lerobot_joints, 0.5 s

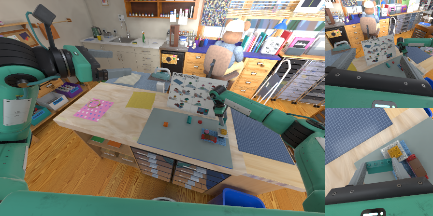R joints 69 40 -79 76 -115 111 159, 625 -378 122, -28 -41 -87, -83 56 0, 62. L joints 57 51 -16 140 -109 72 21, 485 170 552, 72 -65 -26, -69 -70 -17, 110. Torso joints 822. Base. Camera 138 5 696, 71 4 -70, 6 -100 0
{"right_j1.pos": 69.2, "right_j2.pos": 39.9, "right_j3.pos": -79.5, "right_j4.pos": 76.5, "right_j5.pos": -115.4, "right_j6.pos": 111.3, "right_j7.pos": 159.0, "right_grip.pos": 57, "left_j1.pos": 56.9, "left_j2.pos": 51.1, "left_j3.pos": -15.7, "left_j4.pos": 140.1, "left_j5.pos": -109.2, "left_j6.pos": 71.9, "left_j7.pos": 21.2, "left_grip.pos": 100, "t1.pos": 822.2, "forward.pos": 0.0, "left.pos": 0.0, "turn_left.pos": 0.0}

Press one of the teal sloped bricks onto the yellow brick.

{"right_j1.pos": 68.4, "right_j2.pos": 45.8, "right_j3.pos": -82.2, "right_j4.pos": 94.2, "right_j5.pos": -118.8, "right_j6.pos": 110.5, "right_j7.pos": 153.7, "right_grip.pos": 48, "left_j1.pos": 56.9, "left_j2.pos": 51.1, "left_j3.pos": -15.7, "left_j4.pos": 140.1, "left_j5.pos": -109.3, "left_j6.pos": 71.9, "left_j7.pos": 21.2, "left_grip.pos": 100, "t1.pos": 822.2, "forward.pos": 0.0, "left.pos": 0.0, "turn_left.pos": 0.0}
